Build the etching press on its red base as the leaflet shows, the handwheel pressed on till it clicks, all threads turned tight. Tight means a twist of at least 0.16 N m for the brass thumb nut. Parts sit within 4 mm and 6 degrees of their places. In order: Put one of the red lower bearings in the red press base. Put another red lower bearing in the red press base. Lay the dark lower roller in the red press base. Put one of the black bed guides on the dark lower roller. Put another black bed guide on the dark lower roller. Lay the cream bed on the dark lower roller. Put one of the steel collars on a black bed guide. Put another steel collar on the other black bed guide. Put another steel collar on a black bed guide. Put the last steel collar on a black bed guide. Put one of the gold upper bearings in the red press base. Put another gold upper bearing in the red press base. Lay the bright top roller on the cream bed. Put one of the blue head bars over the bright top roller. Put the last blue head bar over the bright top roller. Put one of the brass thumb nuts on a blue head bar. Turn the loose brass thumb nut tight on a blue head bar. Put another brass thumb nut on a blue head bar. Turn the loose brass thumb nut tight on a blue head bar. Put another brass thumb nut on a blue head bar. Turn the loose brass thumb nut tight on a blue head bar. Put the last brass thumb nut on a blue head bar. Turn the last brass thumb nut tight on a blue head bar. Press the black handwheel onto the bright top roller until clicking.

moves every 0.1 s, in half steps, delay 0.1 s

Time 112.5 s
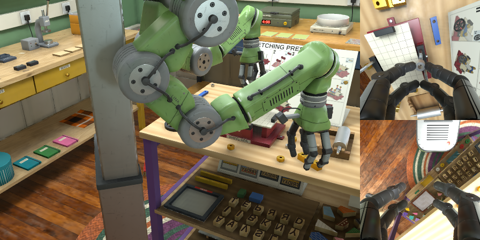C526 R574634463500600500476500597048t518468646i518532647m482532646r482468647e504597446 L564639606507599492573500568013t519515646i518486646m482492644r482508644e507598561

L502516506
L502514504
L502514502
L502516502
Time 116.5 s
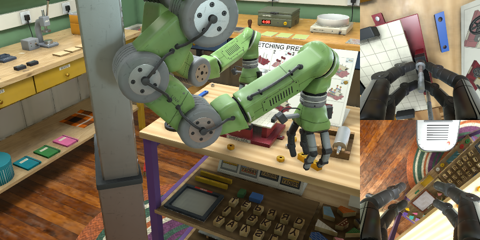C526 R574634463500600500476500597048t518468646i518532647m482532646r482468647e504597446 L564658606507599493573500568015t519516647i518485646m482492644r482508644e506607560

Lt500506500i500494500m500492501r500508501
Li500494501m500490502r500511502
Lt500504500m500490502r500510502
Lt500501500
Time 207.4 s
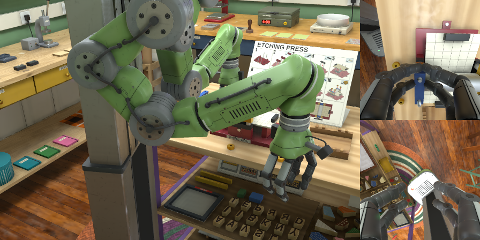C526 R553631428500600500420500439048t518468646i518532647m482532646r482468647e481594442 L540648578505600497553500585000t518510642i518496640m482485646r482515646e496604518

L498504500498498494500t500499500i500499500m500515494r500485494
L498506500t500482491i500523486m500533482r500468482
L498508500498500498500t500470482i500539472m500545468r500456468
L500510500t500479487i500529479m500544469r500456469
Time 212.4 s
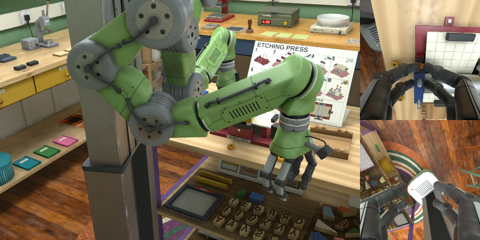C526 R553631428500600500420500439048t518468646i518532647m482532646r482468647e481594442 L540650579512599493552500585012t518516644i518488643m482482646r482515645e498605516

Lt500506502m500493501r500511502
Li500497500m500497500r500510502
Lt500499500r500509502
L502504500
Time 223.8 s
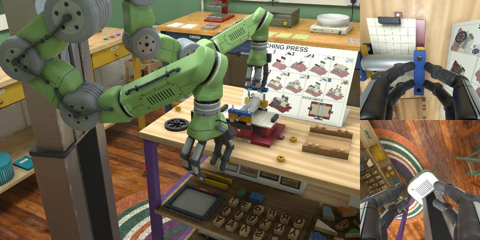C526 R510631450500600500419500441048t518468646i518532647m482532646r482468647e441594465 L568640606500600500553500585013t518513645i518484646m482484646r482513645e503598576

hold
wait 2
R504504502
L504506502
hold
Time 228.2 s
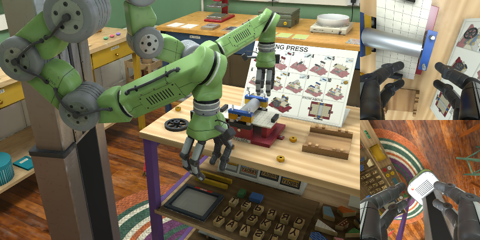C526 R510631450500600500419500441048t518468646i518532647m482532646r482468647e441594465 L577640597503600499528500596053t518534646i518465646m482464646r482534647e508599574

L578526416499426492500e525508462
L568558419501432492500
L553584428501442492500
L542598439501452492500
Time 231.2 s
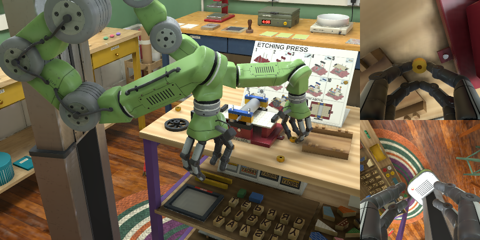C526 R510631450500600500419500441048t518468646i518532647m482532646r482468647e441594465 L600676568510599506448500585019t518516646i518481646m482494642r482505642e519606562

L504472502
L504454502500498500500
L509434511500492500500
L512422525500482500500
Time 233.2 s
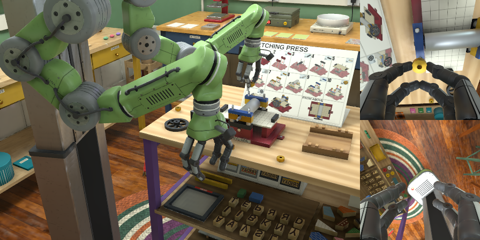C526 R510631450500600500419500441048t518468646i518532647m482532646r482468647e441594465 L558638612492599507440501420019t518516646i518481646m482494642r482505642e501602576

hold
hold
hold
L502510502
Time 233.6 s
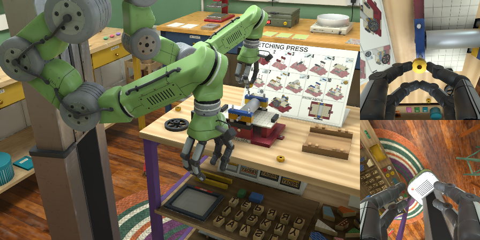C526 R510631450500600500419500441048t518468646i518532647m482532646r482468647e441594465 L558638612491599507442501419019t518516646i518481646m482494642r482505642e501602576

L502516502
L502518502e485498491
L504516504e485496491
L504516502e487498491
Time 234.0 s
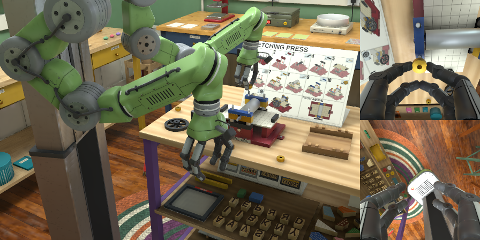C526 R510631450500600500419500441048t518468646i518532647m482532646r482468647e441594465 L557640612491599507442500419019t518516646i518481646m482494642r482505642e500603576

L504516502e487500491
L502516502e487498491
L502516502e487498491
L504516502e487502491
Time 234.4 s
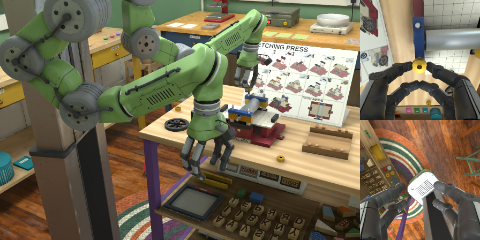C526 R510631450500600500419500441048t518468646i518532647m482532646r482468647e441594465 L557642612491599507442500419019t518516646i518481646m482494642r482505642e499603576

L504516504e489504493
L504516504e489504493
L504514502e485502493
L504514502
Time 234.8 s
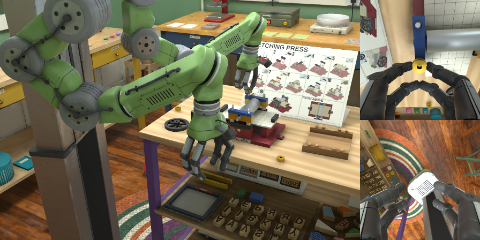C526 R510631450500600500419500441048t518468646i518532647m482532646r482468647e441594465 L557645612491599507442500419019t518516646i518481646m482494642r482505642e499604576

L504514502
L504512502
hold
hold
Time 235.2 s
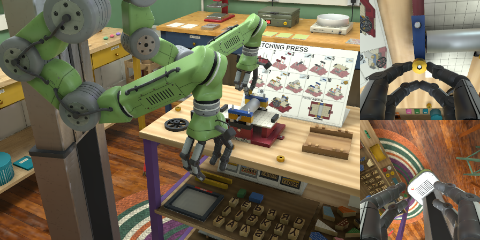C526 R510631450500600500419500441048t518468646i518532647m482532646r482468647e441594465 L557646612491599507442501419019t518516646i518481646m482494642r482505642e499604575

L504508504500506502500t500480491i500529486m500517491r500483491
L506508506500518502500t500478489i500532484m500519489r500481489
L509508509500554502500m500520489r500480489
L513508511498592500500i500532484
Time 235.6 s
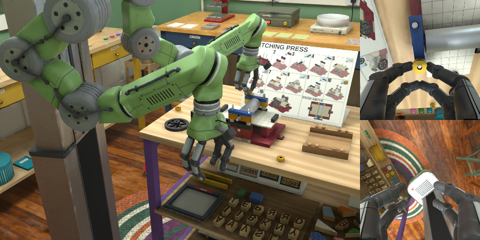C526 R510631450500600500419500441048t518468646i518532647m482532646r482468647e441594465 L558646612491599508433500426018t518516646i518482646m482495642r482505642e499604575

L517508511498610500500
L519508509500614500500
L520508505500614500500
L520506503500614500500
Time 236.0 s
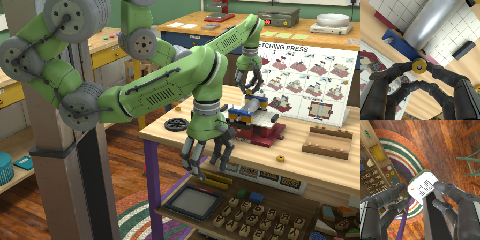C526 R510631450500600500419500441048t518468646i518532647m482532646r482468647e441594465 L561646614500599512400500497018t518516646i518482646m482495642r482505642e497604575

L520508499500614500500
L520508495500614500500
L516506493500612500500
L513508489500612500500
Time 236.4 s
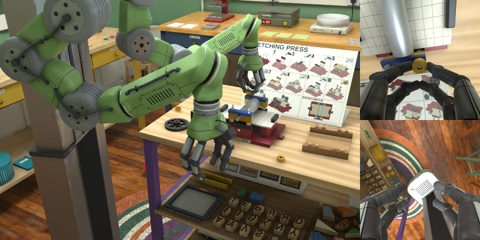C526 R510631450500600500419500441048t518468646i518532647m482532646r482468647e441594465 L565646613508599508432500573018t518516646i518482646m482495642r482505642e496603574

L511508487500614500500
L509506487500614500500
L505506486500612500500
L501506486500612500500
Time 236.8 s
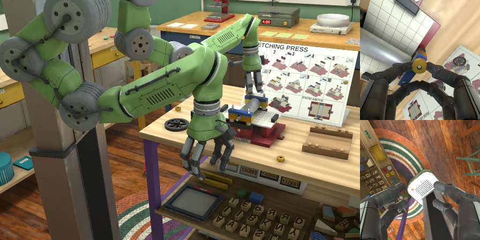C526 R510631450500600500419500441048t518468646i518532647m482532646r482468647e441594465 L566646609511599499510500599018t518516646i518482646m482495642r482505642e495600575

L497506488498614500500
L495506488498614500500
L493506490500614500500
L490506495500612500500
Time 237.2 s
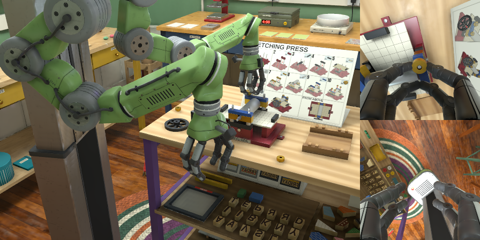C526 R510631450500600500419500441048t518468646i518532647m482532646r482468647e441594465 L565646606507599491575500566018t518516646i518482646m482495642r482505642e496596576

L488506497498612500500
L488506501498614500500
L488506505500614500500
L488506507500614500500
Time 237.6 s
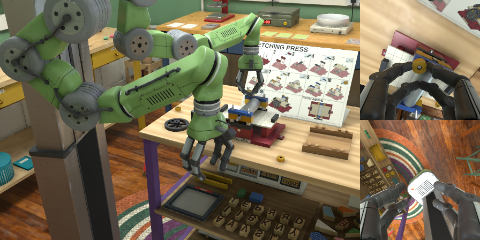C526 R510631450500600500419500441048t518468646i518532647m482532646r482468647e441594465 L561646605497599488597500477018t518515646i518482646m482495642r482505642e498591576

L489506511500614500500
L493506515498614500500
L495506516498612502500e489486489
L497506516500606500500e487498487
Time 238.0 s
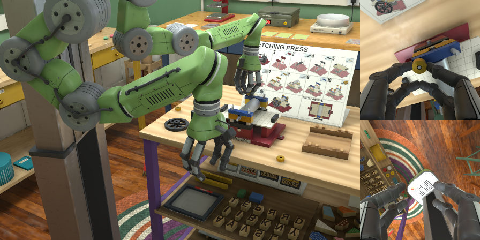C526 R510631450500600500419500441048t518468646i518532647m482532646r482468647e441594465 L557646607489599494547500412018t518516646i518482646m482495642r482505642e498585576

L501506512500566500500e485502489
L504506506500524500500
hold
hold
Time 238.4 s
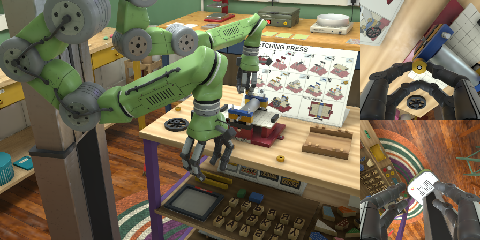C526 R510631450500600500419500441048t518468646i518532647m482532646r482468647e441594465 L557646609488599499508500400018t518516646i518482646m482495642r482505642e498586576

L506506504500496502500t500483493i500525489m500515492r500485492
L506506504500492502500t500494498i500509497m500505498r500495498
L506506504500482500500t500501500i500499500m500499500r500501500
L506506500500464500500i500499500m500499500r500501500
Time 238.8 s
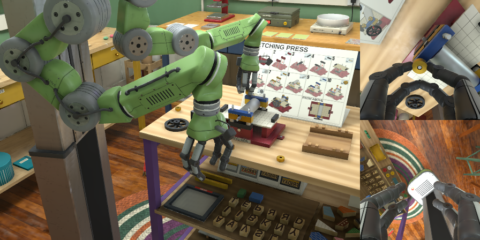C526 R510631450500600500419500441048t518468646i518532647m482532646r482468647e441594465 L557646609488599499513500401019t518517646i518482646m482494643r482506643e499586576

L508506495500432500500t500501500i500498500m500499500r500501500
L511506491500402500500t500501500i500498500m500498500r500502500
L513504491500390500500t500505500i500494500m500492501r500508501
L516504493500388500500t500508499i500492500m500487502r500514502
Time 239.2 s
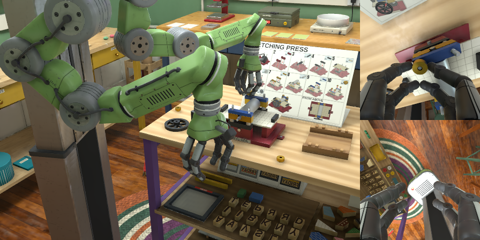C526 R510631450500600500419500441048t518468646i518532647m482532646r482468647e441594465 L558646607491599493564500423025t518520647i518479646m482492643r482508643e499588576

L516506495500388500500t500506500i500495500m500487503r500514503
L518506497500386500500t500502500i500499500m500490502r500510502
L518506501500386500500r500506501
L518504505500388500500m500496501
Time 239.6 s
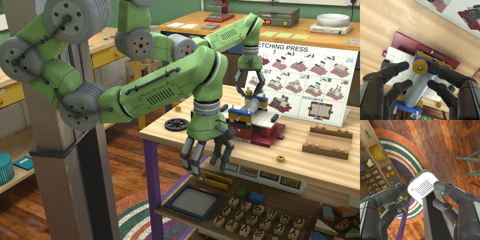C526 R510631450500600500419500441048t518468646i518532647m482532646r482468647e441594465 L561646605500599488600500498037t518526646i518473646m482478646r482523646e498595576

L519504509500388500500i500501500
L517506511500386500500
L515506513500386500500
L513506513500388500500
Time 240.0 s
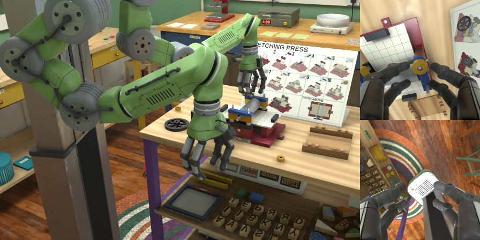C526 R510631450500600500419500441048t518468646i518532647m482532646r482468647e441594465 L564646607509599492568500574036t518526646i518474646m482475646r482525646e496601576

L509504515500388500500
L505504518500388500500
L503506518500386500500
L501506516500386500500
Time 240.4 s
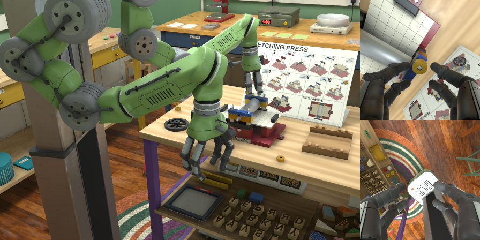C526 R510631450500600500419500441048t518468646i518532647m482532646r482468647e441594465 L566646610512599501490500600035t518526646i518474646m482475646r482525646e496606575

L497506514500388500500
L495506514500388500500
L493504513500386500500
L491504509500388502500
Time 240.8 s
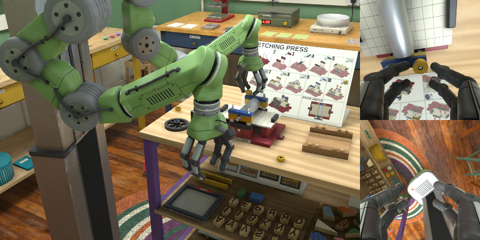C526 R510631450500600500419500441048t518468646i518532647m482532646r482468647e441594465 L564646613507599510419500558035t518526646i518474646m482475646r482525646e496608575

L488506505500388502500
L488506503500388500500
L490504501500388500500
L490506497500388500500
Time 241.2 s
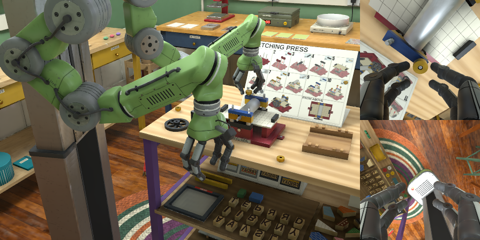C526 R510631450500600500419500441048t518468646i518532647m482532646r482468647e441594465 L560646614497599512403500477035t518526646i518474646m482475647r482525646e499609575

L491508493500388500500
L495508492500396500500
L500506496500434502500
hold
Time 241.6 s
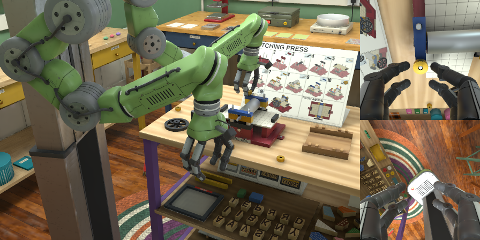C526 R510631450500600500419500441048t518468646i518532647m482532646r482468647e441594465 L558646612490599507447500415035t518526646i518474646m482475647r482525646e501609576

Le481478489
hold
Lt500498500i500502500m500503500r500498500
L504508504500502500500t500492500i500508500m500508500r500493500
L504508504500506500500t500488500i500511500m500512500r500489500
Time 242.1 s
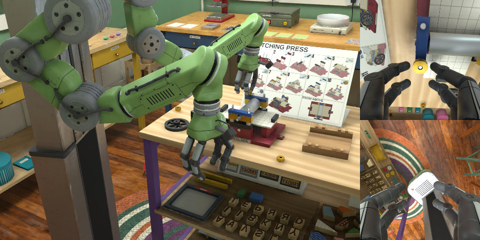C526 R510631450500600500419500441048t518468646i518532647m482532646r482468647e441594465 L558646612489599506450500413033t518524646i518475646m482476647r482524646e501608576

Re490500503 L504508504500518500500t500489500i500511500m500511500r500489500e483490491
L507506508500536500500t500499499i500503499m500503499r500498499
L511508511500568500500t500491495i500514494m500511494r500489495
L515510511498598500500t500483491i500526487m500521488r500479489
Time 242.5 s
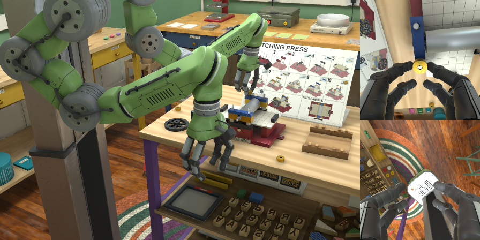C526 R510631450500600500419500441048t518468646i518532647m482532646r482468647e441594465 L558646612491599508433500426021t518518647i518482647m482487646r482514646e500606576

L517506511498612500500t500479490i500529485m500524487r500476487
L519506507500614500500t500477490i500531485m500519490r500481490
L518504503500614500500i500530485
L518504501500614500500
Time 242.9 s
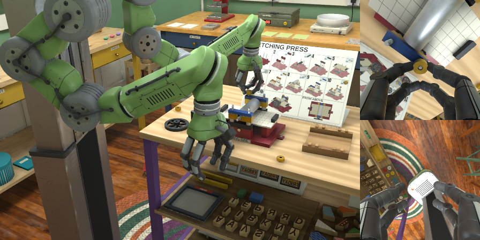C526 R510631450500600500419500441048t518468646i518532647m482532646r482468647e441594465 L561646614499599512400499499018t518517646i518483646m482496641r482506642e498607575

L518506497500614500500
L518506495500614500500
L515506491498614500500
L511504489498614500500
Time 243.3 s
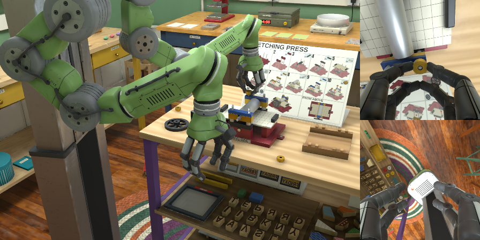C526 R510631450500600500419500441048t518468646i518532647m482532646r482468647e441594465 L565646612508599508434499575018t518517646i518483646m482496642r482506642e496606574

L509506489498614500500
L507506487500614500500
L503504486500614500500
L499504488498614500500
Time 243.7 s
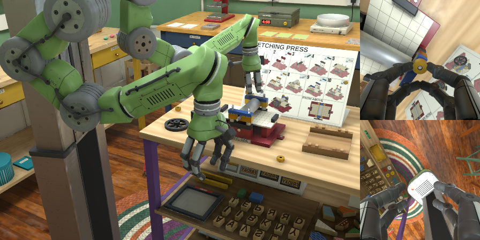C526 R510631450500600500419500441048t518468646i518532647m482532646r482468647e441594465 L566646609511599499514500599018t518516646i518483646m482496642r482506642e495604575

L497506488498614500500
L493506490500614500500
L491504493500614500500
L490504497498614500500
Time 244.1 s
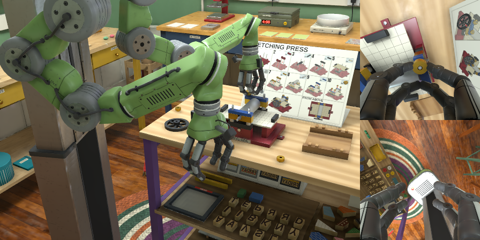C526 R510631450500600500419500441048t518468646i518532647m482532646r482468647e441594465 L564646606506599490584500555018t518516646i518483646m482496642r482506642e496599576

L488506499498614500500
L488506503500614500500
L488504505500614500500
L489504509500614500500
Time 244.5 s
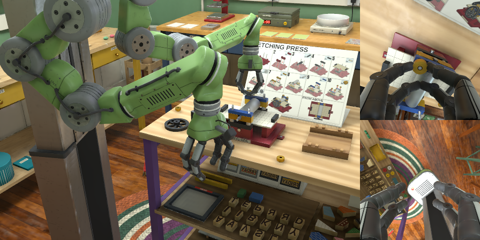C526 R510631450500600500419500441048t518468646i518532647m482532646r482468647e441594465 L560646605497599489596500473018t518516646i518483646m482496642r482506642e498594577

L491506513500614500500
L493506515500614500500
L495504516500616502500
L499504516500608502500
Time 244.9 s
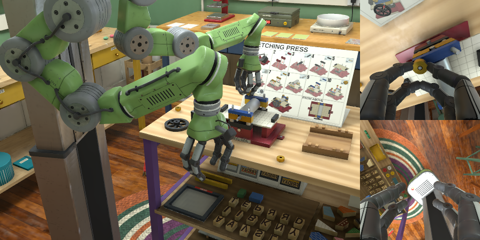C526 R510631450500600500419500441048t518468646i518532647m482532646r482468647e441594465 L557646608489599495542500409018t518517646i518483646m482496642r482506642e498588576

L503506512500566500500
L504504506500524500500
L504504504
hold
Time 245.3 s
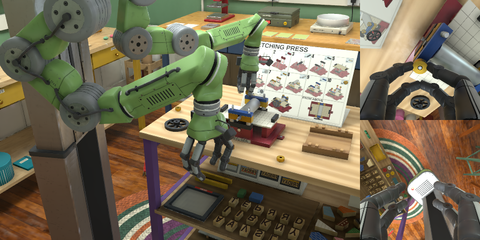C526 R510631450500600500419500441048t518468646i518532647m482532646r482468647e441594465 L557646609488599500503500400018t518516646i518483646m482496642r482506642e499585576

L504504504500498500500t500483493i500524489m500514493r500486493
L504504504500496500500t500494498i500509497m500505498r500495498
L504506502500492500500t500501500i500499500m500499500r500501500
L504506500500482500500i500499500r500501500
L504506498500464500500t500501500i500498500m500499500r500501500
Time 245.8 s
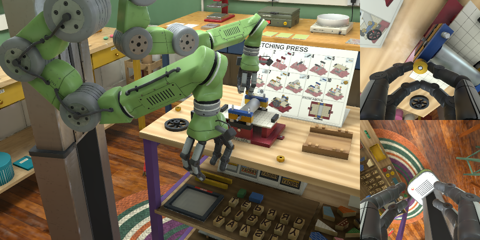C526 R510631450500600500419500441048t518468646i518532647m482532646r482468647e441594465 L557646609488599500504500400019t518518647i518482646m482495642r482507643e499586576

Re488500503 L506506494500432500500t500502500i500498500m500498500r500502500e488502495
L509504491500402500500t500505500i500495500m500492501r500508501
L513504491500388500500t500507500i500493500m500486503r500513503
L515506491500386500500i500495500m500486503r500513503
